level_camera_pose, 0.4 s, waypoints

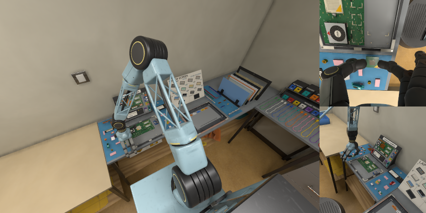R -260 892 466, 0 100 0, 48 0 -88, 27, tips 0 -27 158, 30 116 164, 0 23 160, -30 116 164. Base. Camera 935, 0 72 69, 100 0 0
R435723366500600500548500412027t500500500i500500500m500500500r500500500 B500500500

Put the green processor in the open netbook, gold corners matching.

R447723391500600500548500412012t500502499m500497499r500500499
